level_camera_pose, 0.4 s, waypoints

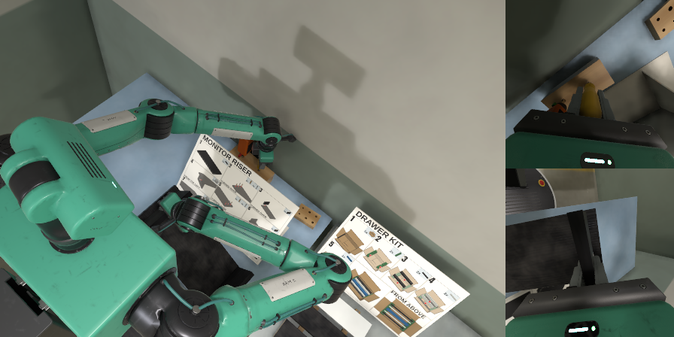R -108 1109 461, -42 82 38, -63 -57 54, 16. L 208 1247 732, 3 100 0, 6 -1 -100, 27. Base. Camera 1378, 12 86 49, 99 -14 0
R473777365458582538437443554016 L552812433503600500506499400027 B500500500

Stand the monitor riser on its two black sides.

R473777365458582539437442552000 L552812433503600500506500400050
